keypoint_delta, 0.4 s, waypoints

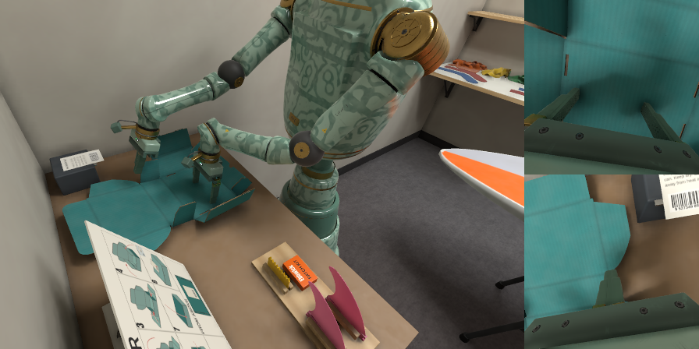R -357 573 703, -30 92 -24, -66 -1 76, 0. L -144 626 684, -15 98 -11, -61 0 79, 109. Base. Camera 1422, 5 62 78, 100 -8 0

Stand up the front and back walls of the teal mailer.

R517481517515507511515508511 L502508499497500504502501496 B500500500
